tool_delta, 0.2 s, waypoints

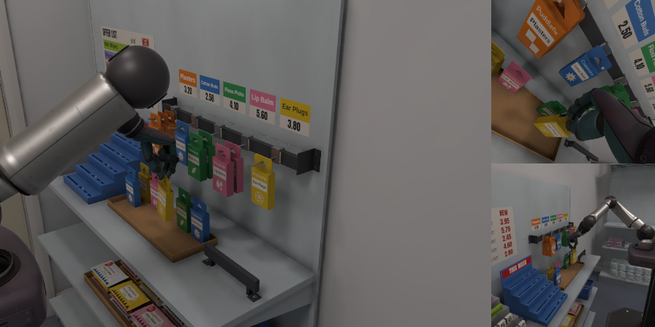R -202 462 1067, 19 97 -18, 79 -4 62, 0, tips 16 39 124, 24 54 125, 7 52 125, -10 40 61, -21 40 55. Base. Camera 642, 0 37 93, 100 -1 0

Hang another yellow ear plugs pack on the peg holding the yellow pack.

R443497485500500500500t501509497i499496498m499494497r500500498l500500498 B500500500
